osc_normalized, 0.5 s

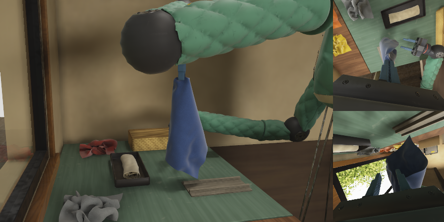R 623 185 142, -31 94 -17, -95 -31 -1, 41. L 558 261 387, 0 0 -100, 31 -95 0, 3. Base. Camera -20 1178 467, 56 -81 -18, -82 -57 1

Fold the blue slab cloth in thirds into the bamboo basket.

[-0.075, 0.186, -0.027, 0.000, 0.000, 0.000, 0.26, 0.000, 0.000, 0.000, 0.000, 0.000, 0.000, 0.92, 0.000, 0.000, 0.000]
